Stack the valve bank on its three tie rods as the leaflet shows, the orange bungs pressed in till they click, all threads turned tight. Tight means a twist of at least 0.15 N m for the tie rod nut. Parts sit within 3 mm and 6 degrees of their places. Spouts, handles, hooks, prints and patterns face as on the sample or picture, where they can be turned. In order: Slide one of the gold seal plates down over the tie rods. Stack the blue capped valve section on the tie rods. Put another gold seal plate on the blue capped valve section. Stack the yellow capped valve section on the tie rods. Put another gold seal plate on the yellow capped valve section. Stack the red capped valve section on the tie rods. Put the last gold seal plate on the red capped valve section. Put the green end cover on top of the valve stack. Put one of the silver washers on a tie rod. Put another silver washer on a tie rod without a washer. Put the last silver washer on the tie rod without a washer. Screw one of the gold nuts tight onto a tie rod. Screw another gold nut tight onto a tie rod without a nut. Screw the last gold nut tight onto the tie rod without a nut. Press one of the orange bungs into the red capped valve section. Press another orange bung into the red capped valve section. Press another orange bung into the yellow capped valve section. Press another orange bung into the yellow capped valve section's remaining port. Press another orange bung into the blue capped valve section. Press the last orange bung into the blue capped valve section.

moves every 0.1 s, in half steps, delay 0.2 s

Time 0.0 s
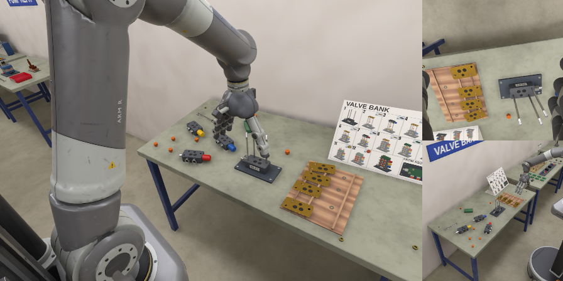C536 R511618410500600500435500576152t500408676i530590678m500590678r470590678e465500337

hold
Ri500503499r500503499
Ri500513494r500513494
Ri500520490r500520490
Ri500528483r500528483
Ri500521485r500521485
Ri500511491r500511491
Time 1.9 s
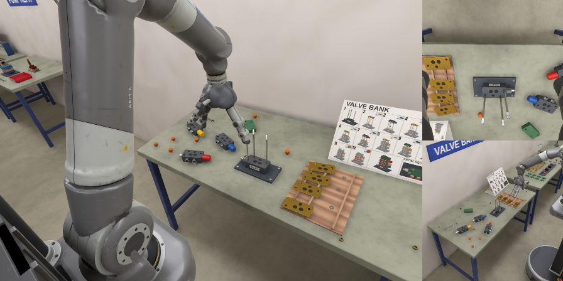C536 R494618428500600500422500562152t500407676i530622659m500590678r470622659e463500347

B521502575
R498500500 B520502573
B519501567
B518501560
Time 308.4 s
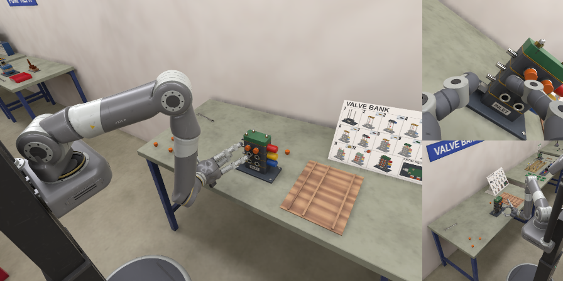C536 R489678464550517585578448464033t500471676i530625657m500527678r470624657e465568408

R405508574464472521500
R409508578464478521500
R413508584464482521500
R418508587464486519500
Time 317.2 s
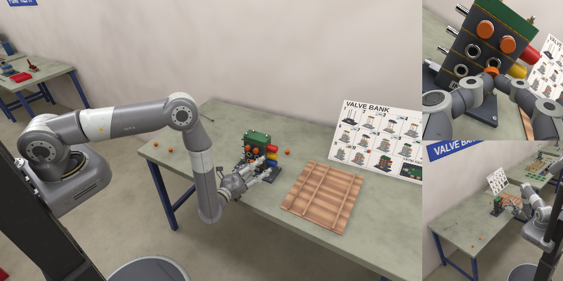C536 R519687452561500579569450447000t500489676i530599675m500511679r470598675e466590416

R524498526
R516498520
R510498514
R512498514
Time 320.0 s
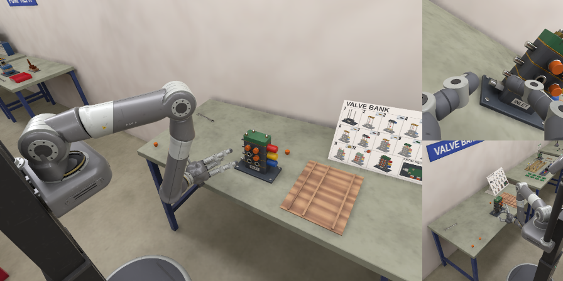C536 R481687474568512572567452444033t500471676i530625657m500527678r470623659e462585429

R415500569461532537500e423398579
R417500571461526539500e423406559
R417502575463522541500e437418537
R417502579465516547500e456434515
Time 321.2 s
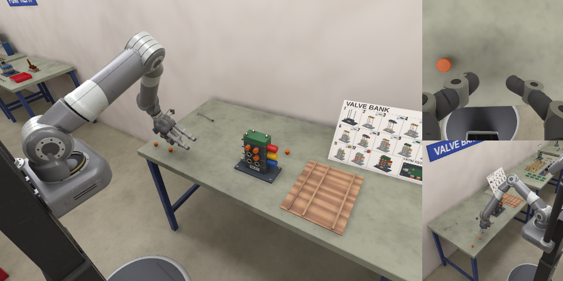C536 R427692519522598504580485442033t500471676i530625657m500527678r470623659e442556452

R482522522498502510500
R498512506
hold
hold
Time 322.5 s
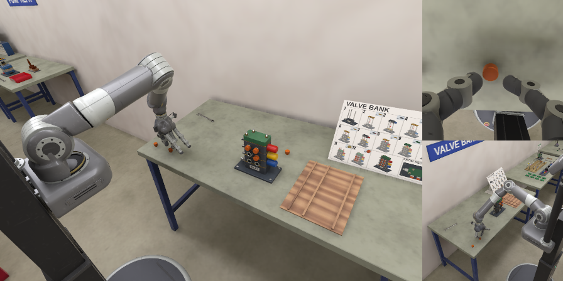C536 R417703529500600499579499439024t500476676i530625657m500523678r470623659e444573457

Rt500505500m500495500
Rt500505500m500495500
Rt500505500m500495500
Rt500505500m500495500
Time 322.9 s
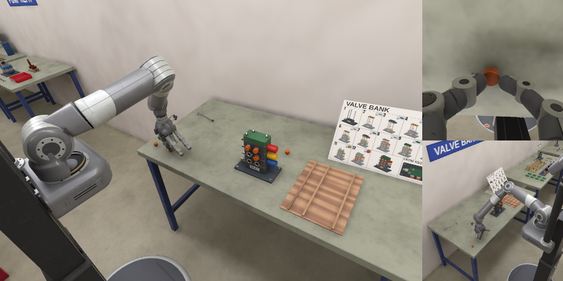C536 R417705529501600500579499439012t500481676i530625657m500517678r470623659e444575457

Rt500505500m500495500
Rt500505500m500494500
Rt500505498m500492497r500502498
Rt500515493i500497503m500477488r500499501
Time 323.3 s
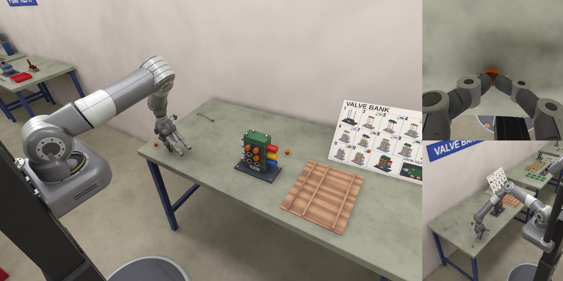C536 R417705529501600500579499439002t500487676i530625657m500512678r470623659e444575457

Rt500525486i500493506m500463476r500495504
Rt500528484i500491508m500458472r500492507
Ri500492506r500491507
Ri500492506r500492506
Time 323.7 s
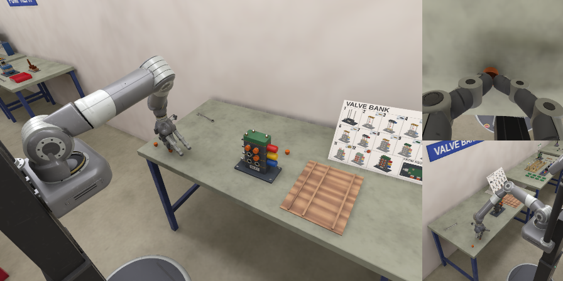C536 R417705529501600500579500439000t500488676i530622660m500511679r470621661e444575457

Ri500493505r500492505
R500498498r500494504
R500488498r500495503
R502476500i500501499r500494503
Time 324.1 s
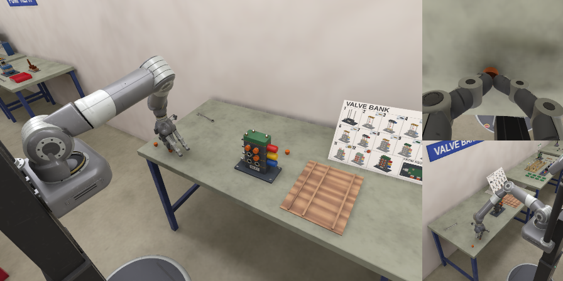C536 R417705529501600500579500439000t500488676i530608670m500510679r470610669e444575457

R502468498
R518462484502500496500r500495502
R543456461504502488500r500495503
R563458443508502474500r500494503
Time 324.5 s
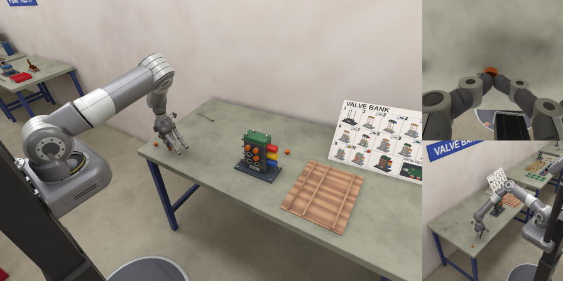C536 R417700529501600500579499439000t500488676i530604673m500510679r470602673e444571456

R571470433511504460500e476412482
R569480433513506452500e464424497
R567486435515506452500e464446507
R571488433519508454500e476468506
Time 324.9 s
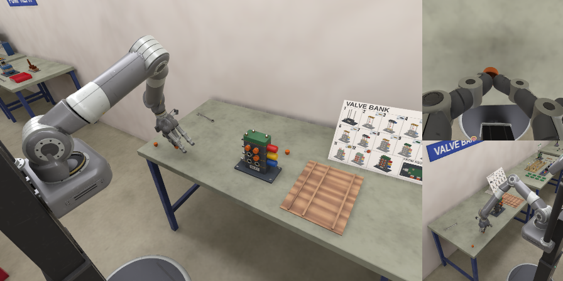C536 R430692518520598506577488437000t500488676i530603674m500510679r470596676e443554450

R575490431523510456500e492490502
R581494429529510457500e510512496
R587496424533508459500e530534487
R591496422539504461500e550552473
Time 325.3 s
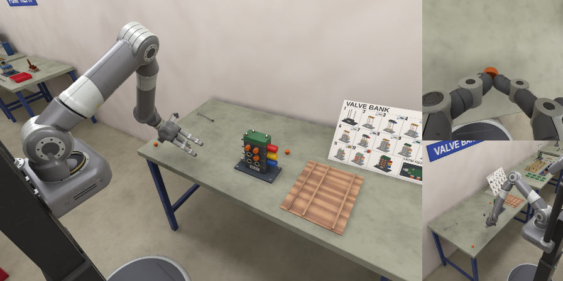C536 R446689503552584517566473430000t500488676i530603674m500510679r470596676e439546450

R595498420545498465500e567570451
R591500424546492471500e575580429
R587500428546486475500
R583502433544482477500
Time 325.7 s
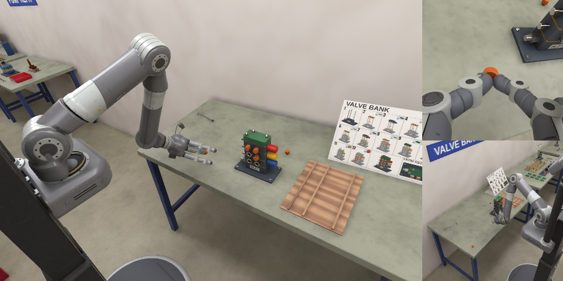C536 R467687486573558536557478421000t500488676i530603674m500510679r470596676e449556442

R581504435542478477500
R583504437540474477500e542582405
R583504437538472477500e531580415
R585506441532472479500e523568422
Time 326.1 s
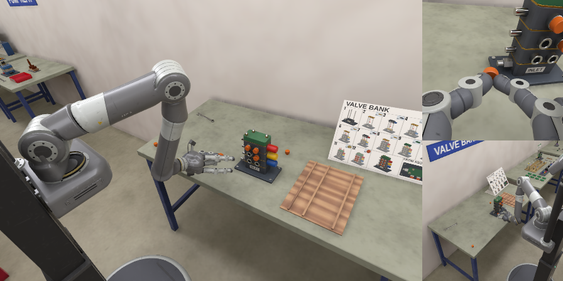C536 R486686472574530560564493424000t500488676i530603674m500510679r470595676e463571422

R587504446524478484500e513558440
R575502463516486490500
R548502485
R522498500
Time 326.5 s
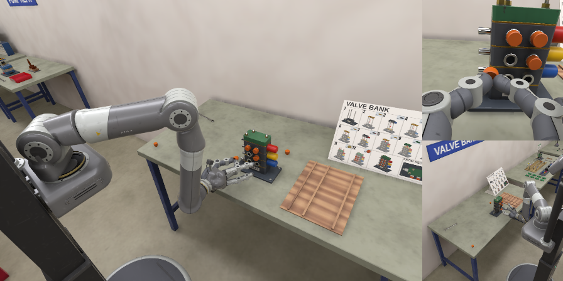C536 R504686460563503578578500437000t500488676i530603674m500510679r470595676e468586406

R506500502
hold
hold
hold
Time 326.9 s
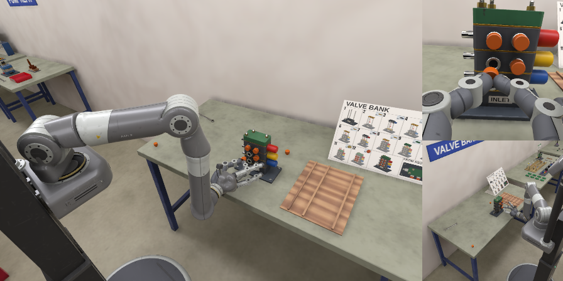C536 R511686458561500579579500439000t500488676i530603674m500510679r470595676e468588404

R514500514
R526500526
R524500526500498500500
R516498518
R512498512
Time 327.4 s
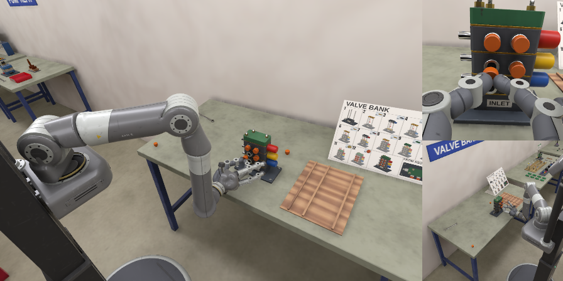C536 R514687461561500579579500439000t500488676i530603674m500510679r470595676e468588406

R510500514
R510500514
R510500514
hold
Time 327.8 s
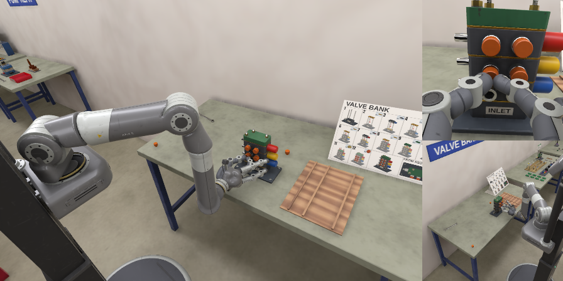C536 R517686464560500580580500440000t500488676i530603674m500510679r470595676e468588408

R506500510
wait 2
R504500506t500525485i500504498m500462475r500502499
R502500504t500513492i500513491m500478487r500514493
Rt500498498i500519486m500499497r500522487
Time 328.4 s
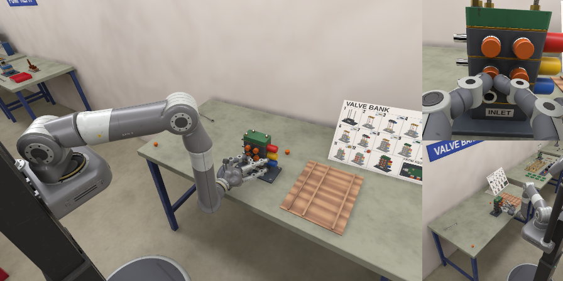C536 R517686465560500580580500440000t500488676i530603674m500510679r470595676e468588408

R502500504t500493500i500514489m500507500r500520487
Rt500492501i500508493m500508501r500512491
Rt500491502i500506494m500508501r500509492
R498500500t500490501r500507494
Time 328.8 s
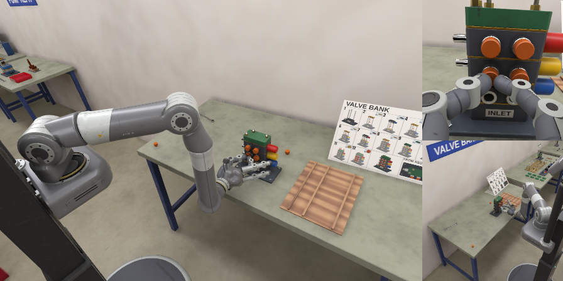C536 R517686465561500580580500439004t500486674i530619662m500513677r470617664e468588408

R488500484t500484501m500510500e500498498
R473500468t500489500
R453500469t500495500i500501500
R438498481498500502500m500502500
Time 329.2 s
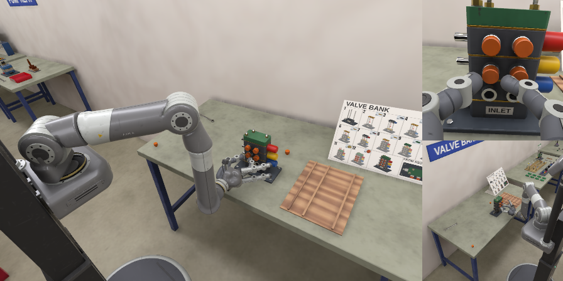C536 R516687463561500580580500439027t500472676i530624657m500523678r470625657e468588408

R416500513490496508500t500502500e496472520
R397498546482494512500e489454556
R391498564474492518500e477432584
R395498568470490525500e462416605
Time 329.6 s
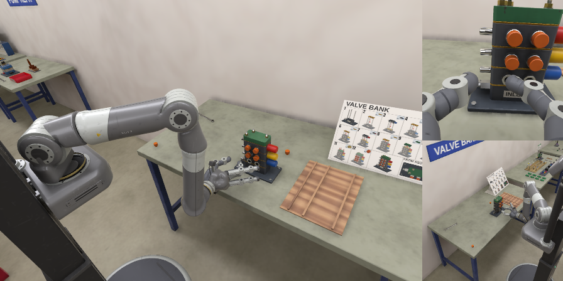C536 R500686462559507580580500440033t500470676i530625656m500527678r470625657e468585407

R397498570466490529500e442404619
R399498574467492531500e426400617
R401498576466494529500e412400610
R403498576466494529500e400404596
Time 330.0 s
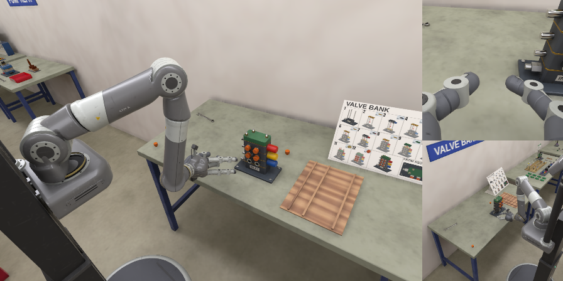C536 R476687477550536579584503445032t500471676i530625657m500527678r470625657e460568428

R407498576466496527500e391408582
R411500572468498525500e391418568
R417500569468498525500e397430550
R421500567468500523500e405440538
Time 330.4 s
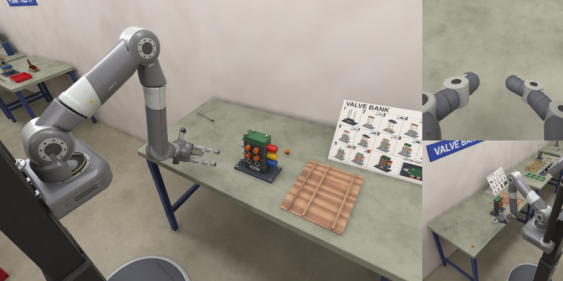C536 R455687493537563568584507447032t500471676i530625657m500527678r470625657e439547449

R425500565470502521500e411452532
R425502563470500519500e415466531
R427504563470500519500e417476531
R429504561468502519500
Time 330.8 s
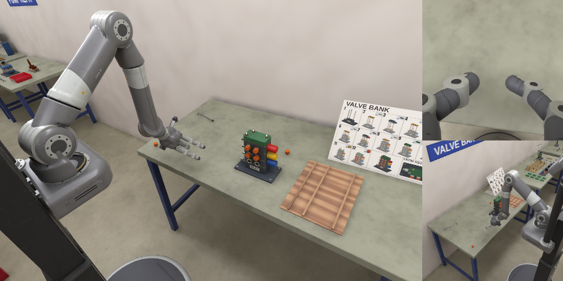C536 R437688508526582552583509445032t500471676i530625657m500527678r470625657e418535459

R431504561468502517500
R431504561470502515500
R429506561470502515500
R431508561470502515500
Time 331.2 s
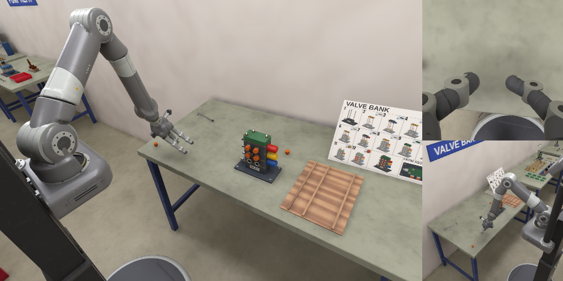C536 R421689521514594532581507442032t500471676i530625657m500527678r470625657e400532466

R431510559470502513500
R431512561472502512500
R425518565478500510500e461562541
R427524563484500506500e467564537
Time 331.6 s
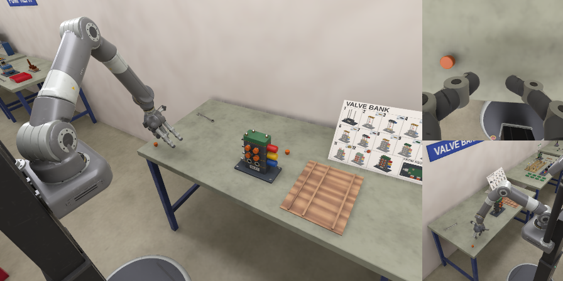C536 R405691535505599510580502440032t500471676i530625657m500527678r470625657e383539476

R449522543492500504500e476546524
R474516520498500502500e490526512
R494508504e500510504
R500504498
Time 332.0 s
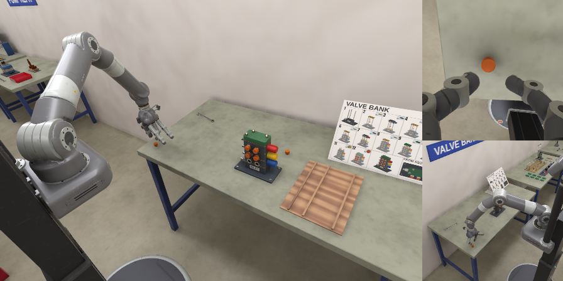C536 R392696546501600500580499439032t500471676i530625657m500527678r470625657e375551483

R500500500
hold
hold
hold
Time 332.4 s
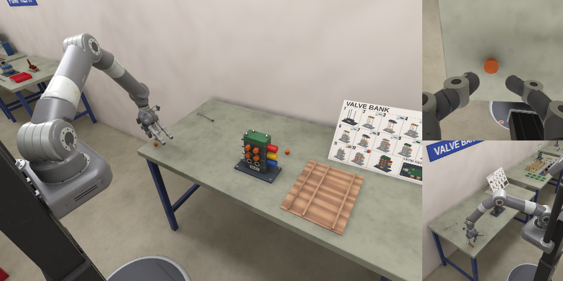C536 R391697547500600500579500439032t500471676i530625657m500527678r470625657e375553484

R502500498
hold
R502498500
hold
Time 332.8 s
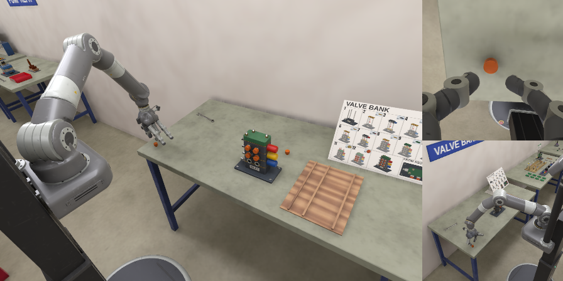C536 R392697546500600500579500439032t500471676i530625657m500527678r470625657e375553484

hold
hold
R500524498t500505500m500495500
R500546500
R500544500t500505500m500495500
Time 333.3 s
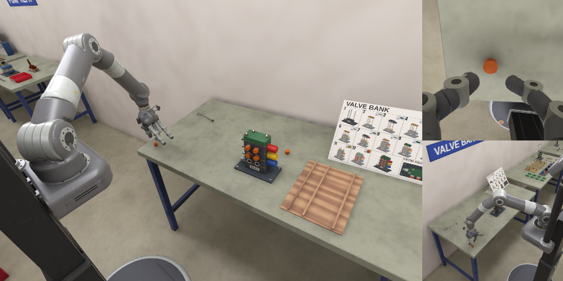C536 R392696546500600500579500439032t500471676i530625657m500527678r470625657e375553484

R500526502t500505500m500495500
R500512498t500505500m500495500
Rt500505500m500495500
Rt500505500m500495500
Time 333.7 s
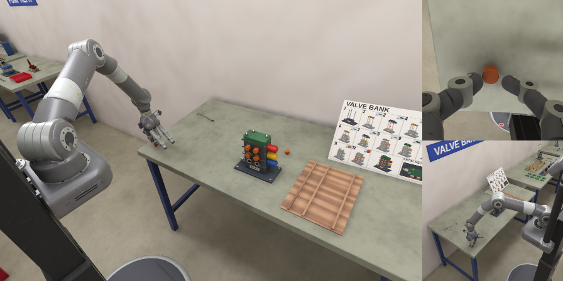C536 R392705547500600500579500439021t500477676i530625657m500521678r470625657e376559486

Rt500505500m500495500
Rt500505500m500494500
Rt500505500m500494500
Rt500505500m500499500
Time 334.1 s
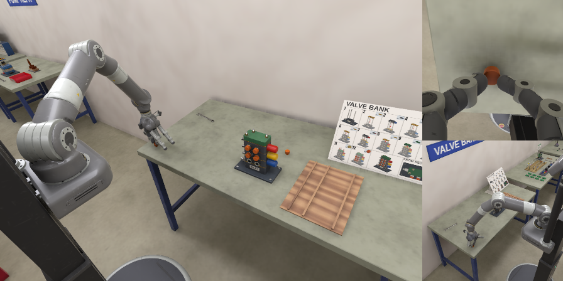C536 R392705546500600500579500439010t500482676i530625657m500515678r470625657e376559486

Rt500505500
Rt500501500m500498499
Rt500509495i500498502m500482492r500498502
Rt500519490i500494505m500467482r500494505
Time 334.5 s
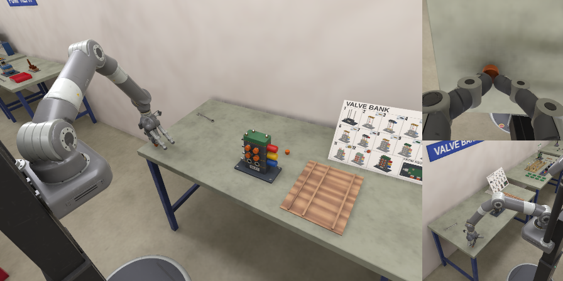C536 R392705546500600500579500439001t500488676i530625657m500512678r470625657e376559486

Rt500527484i500491508m500457472r500491507
Ri500492507r500492506
Ri500492506r500492506
Ri500492506r500492505
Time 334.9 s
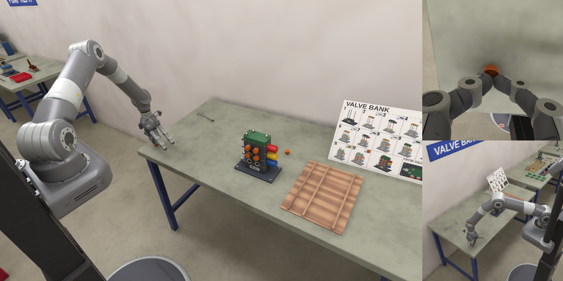C536 R392705546500600500579500439000t500488676i530620661m500511678r470619662e376559486

R500494500i500494504r500492505
R500484500r500492505
R502472500r500492505
R508466494r500492505
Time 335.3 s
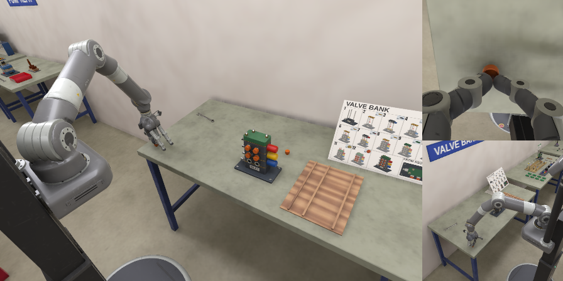C536 R392705546500600500579500439000t500488676i530608670m500511678r470609669e376559486

R530464473502500500500r500492504
R555464453508500498500
R573472441514500494500
R577482435520500492500i500504497r500497501
